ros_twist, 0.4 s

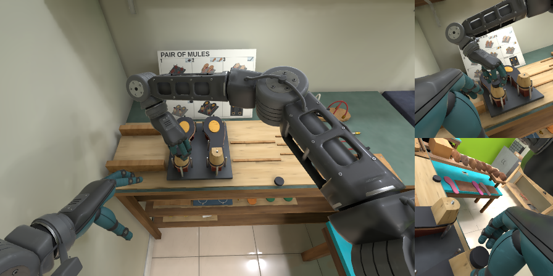R 533 -257 1021, -4 2 -100, -99 11 4, 43, tips 15 18 124, 24 76 126, 7 76 125, -10 40 66. L 438 -51 1107, -14 -39 -91, -70 69 -18, 96, tips 15 12 123, 21 -106 124, 4 -106 125, -13 -107 122. Head -46 50. Camera 213 -55 1522, 44 -46 -77, -72 -69 0

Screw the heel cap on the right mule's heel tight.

right_twist: {linear: {x: 0.001, y: 0.000, z: 0.001}, angular: {x: -0.01, y: -0.01, z: 0.08}}
right_gripper: {position: 0.041}
right_thumb: {thumb_x: 0.000, thumb_y: 0.008, thumb_z: 0.000}
right_index: {index_x: 0.000, index_y: -0.009, index_z: 0.000}
right_middle: {middle_x: 0.000, middle_y: -0.007, middle_z: 0.000}
right_ring: {ring_x: 0.000, ring_y: 0.000, ring_z: 0.000}
left_twist: {linear: {x: 0.000, y: 0.000, z: 0.000}, angular: {x: 0.00, y: 0.00, z: 0.00}}
left_gripper: {position: 0.096}
left_thumb: {thumb_x: 0.000, thumb_y: 0.000, thumb_z: 0.000}
left_index: {index_x: 0.000, index_y: 0.000, index_z: 0.000}
left_middle: {middle_x: 0.000, middle_y: 0.000, middle_z: 0.000}
left_ring: {ring_x: 0.000, ring_y: 0.000, ring_z: 0.000}
head: {pan: 0.00, tilt: 0.00}
